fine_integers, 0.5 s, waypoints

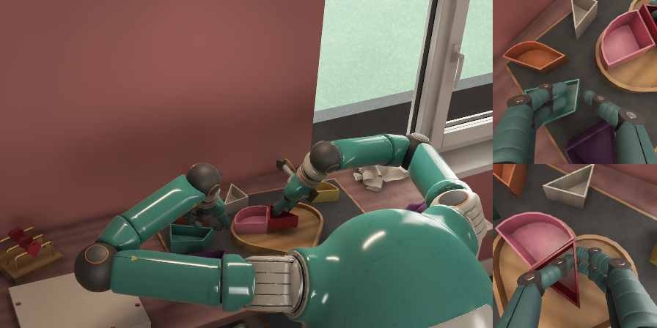R 499 -29 61, 47 18 -87, 43 -90 4, 0, tips 0 -7 145, 12 7 146, -12 7 146. L 500 167 81, 44 -29 -85, -73 -66 -16, 22, tips 0 20 146, 12 -18 146, -12 -19 147. Base. Camera -900 895 1211, 74 -43 -52, -48 -87 5
49933,-2894,6141,-28926,-6656,-7844,0,0,-674,14464,1151,708,14598,-1152,704,14597,49974,16706,8126,26701,-12601,8300,2160,0,1993,14552,1152,-1847,14633,-1151,-1906,14687,0,0,0

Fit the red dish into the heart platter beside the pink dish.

50063,-2778,5242,-28924,-6660,-7844,0,0,1537,13103,1152,-1147,13641,-1152,-1278,13513,49975,16708,8128,26701,-12601,8302,2230,0,2052,14481,1151,-1951,14643,-1151,-1917,14682,-2,2,0
